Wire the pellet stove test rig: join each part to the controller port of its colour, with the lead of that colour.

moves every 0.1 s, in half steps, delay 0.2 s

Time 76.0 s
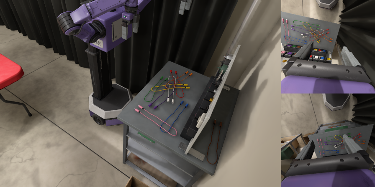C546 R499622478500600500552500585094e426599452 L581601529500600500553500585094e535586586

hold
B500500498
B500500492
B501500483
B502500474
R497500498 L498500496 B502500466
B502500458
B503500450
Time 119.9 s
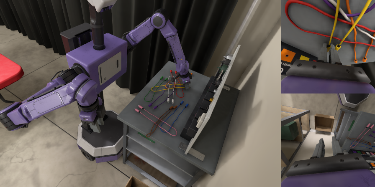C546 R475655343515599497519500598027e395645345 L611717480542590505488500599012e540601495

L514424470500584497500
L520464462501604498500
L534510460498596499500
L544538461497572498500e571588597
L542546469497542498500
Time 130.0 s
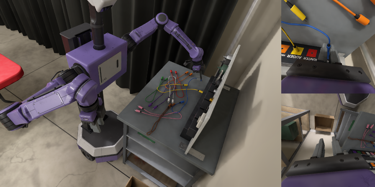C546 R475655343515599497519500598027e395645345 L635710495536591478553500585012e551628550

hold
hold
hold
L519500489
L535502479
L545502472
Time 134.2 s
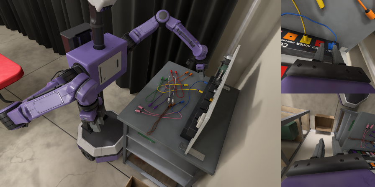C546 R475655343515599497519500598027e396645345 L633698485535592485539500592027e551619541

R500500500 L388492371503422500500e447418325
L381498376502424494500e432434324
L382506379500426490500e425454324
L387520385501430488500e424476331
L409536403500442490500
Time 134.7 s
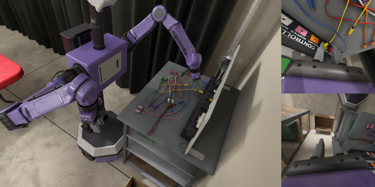C546 R475655343515599497519500598027e396645345 L613694460536593506490498599027e543601511

L431548426499456492500
L457548454499472494500
L476540476
L490528490
L495516496
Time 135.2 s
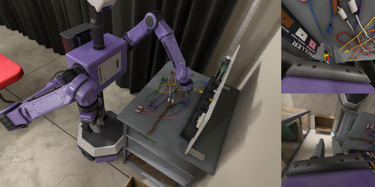C546 R475655343515599497519500598027e395645345 L598701444538591518458499591027e532600484

hold
L500504500
hold
hold
hold
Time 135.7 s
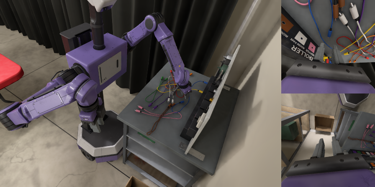C546 R475655343515599497519500598027e395645345 L597704444538590519456500590027e531601481

L494520498
L487542494
L482564491500502500500
L482574491e509530466
L487568494498504499500
L492554497
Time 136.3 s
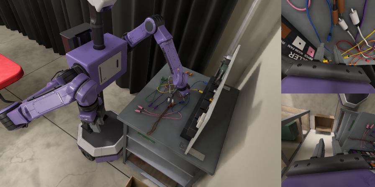C546 R475655343515599497519500598027e395645345 L595710443538591519457500590027e532603478

L497534500
L497520500
hold
L500504500
hold
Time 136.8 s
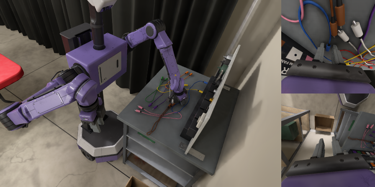C546 R475655343515599497519500598027e395645345 L594719442539590518458500591027e533607473

L502500501500500500473
hold
hold
hold
hold
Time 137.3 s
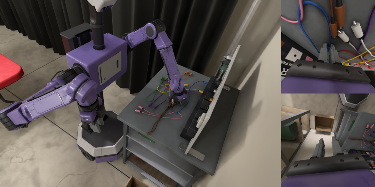C546 R475655343515599497519500598027e395645345 L594719442539590518458500591012e533608473

hold
L502474501
L503446505500502503500
L515408517499508504500
L528384532499518507500e504444598
L549382557498530509500e521448631
L568394579499542512500e537466657
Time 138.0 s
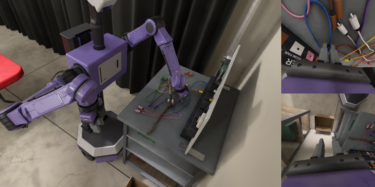C546 R475655343515599497519500598027e395645345 L595711443538591517460500592012e532604477

L584414600500552513500e550490672
L596430611500558513500
L602440616501562511500
L601444620501564508500
L599446624500564500500e530554659
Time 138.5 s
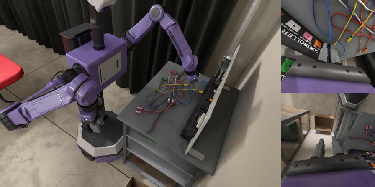C546 R475655343515599497519500598027e395645345 L609692459534594505488499599012e539598505

L593446627498566496500e517564656
L588450628496566489500e509574650
L584456620494564485500e506584632
L579470590494554485500
L574486558494542488500
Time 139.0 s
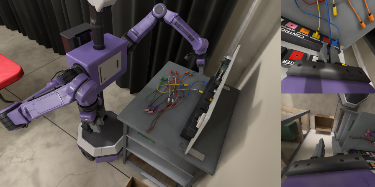C546 R475655343515599497519500598027e395645345 L629681485534593487535500594012e545611541

L560498527496526492500
L543504506
L527504498498506496500
L515502497
hold
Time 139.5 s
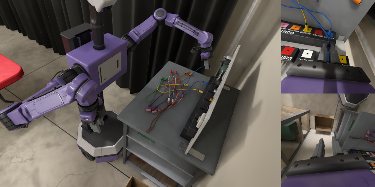C546 R475655343515599497519500598027e396645345 L639680491535591478552501586012e548620547

hold
hold
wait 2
L519500489501502498500
L536498477503502500500
L546500467
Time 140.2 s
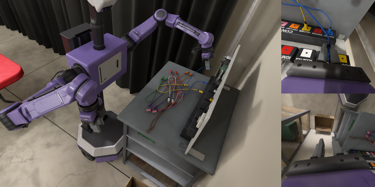C546 R475655343515599497519500598027e396645345 L641680491536590477552501585012e549620546

L546500467
L539500473498502499500
L535498479
L529500482498500496500
L526500483498500496500
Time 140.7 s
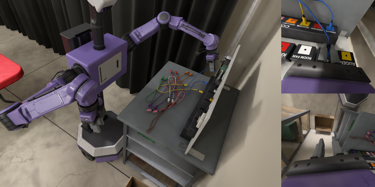C546 R475655343515599497519500598027e396645345 L648680486536591478553500585012e554621537

L526500483
L527500485497500495500
R505502497 L525500484
hold
hold
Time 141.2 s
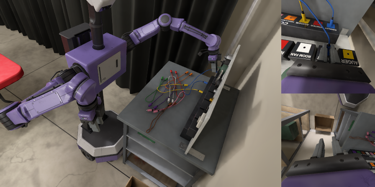C546 R474655344516599497519500598027e396645345 L651680485535591478554500584012e556622532

hold
hold
L508500493498498496500
R508504496 L497500500
L494498501
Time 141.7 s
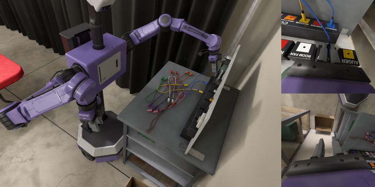C546 R474655344516599497519500598027e396645345 L651680485535591478554500584012e557623532

L494498501498500499500
R501502498 L496498502
hold
hold
R500500500 L496498502
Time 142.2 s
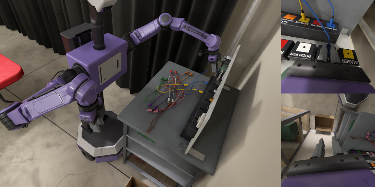C546 R475655343515599497519500598027e395645345 L651680485536591478553499585012e555621533

L496500502500500500515
hold
hold
L498498499
L496498499500502500500
